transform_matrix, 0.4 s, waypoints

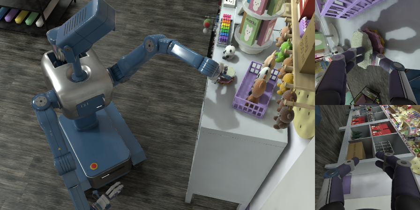R 534 -40 497, -26 97 1, 10 2 100, 38, tips 0 -28 145, 12 27 146, -12 26 146. L 472 599 1001, -23 62 -75, 26 -70 -66, 16, tips 0 18 147, 12 -15 147, -12 -16 146. Camera 1256 -254 2216, -51 32 -80, 51 86 1
right matrix: -0.960 0.097 -0.261 0.534 -0.260 0.018 0.965 -0.040 0.099 0.995 0.008 0.497; gripper: 0.038; thumb: 0.000 -0.028 0.145; index: 0.012 0.027 0.146; middle: -0.012 0.026 0.146
left matrix: 0.938 0.260 -0.229 0.472 0.347 -0.703 0.621 0.599 0.001 -0.662 -0.750 1.001; gripper: 0.016; thumb: 0.000 0.018 0.147; index: 0.012 -0.015 0.147; middle: -0.012 -0.016 0.146

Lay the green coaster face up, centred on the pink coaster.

right matrix: -0.961 0.097 -0.259 0.534 -0.259 0.019 0.966 -0.040 0.099 0.995 0.007 0.497; middle: -0.012 0.027 0.146
left matrix: 0.937 0.295 -0.185 0.475 0.348 -0.795 0.496 0.589 -0.001 -0.530 -0.848 0.995; gripper: 0.025; thumb: 0.000 0.022 0.144; index: 0.012 -0.019 0.146; middle: -0.012 -0.020 0.147
